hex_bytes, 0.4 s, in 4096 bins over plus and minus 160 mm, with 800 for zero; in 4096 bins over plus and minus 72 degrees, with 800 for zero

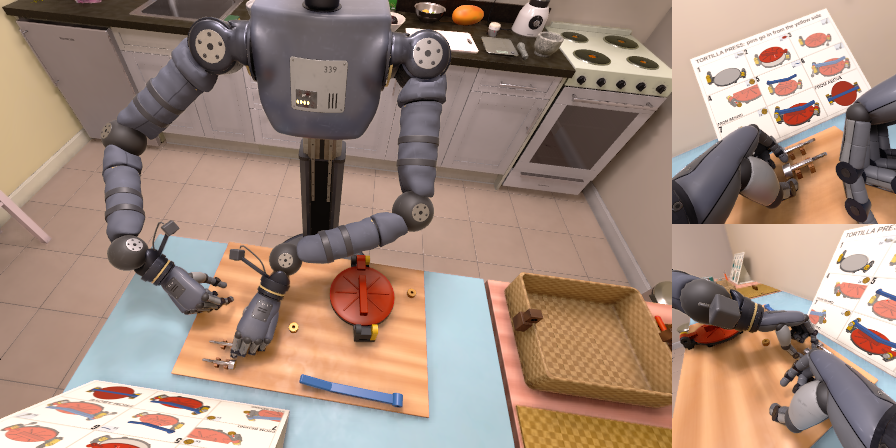R -230 717 366, 54 76 35, 54 0 -84, 16, tips 15 25 125, 15 68 126, 6 43 74, -10 40 66, -22 39 59. L -178 741 249, -37 90 -24, 13 31 94, 15, tips 15 -26 125, 16 -68 126, 7 -43 74, -10 -40 66, -21 -39 60. Camera 770, 4 77 63, 100 -5 0

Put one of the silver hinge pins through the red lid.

800800800800800800D61800800800800800800800800800800800800800800800800800800800800800FFF82368E78B83396977F8008017D88017FF7DA8037FE7DF
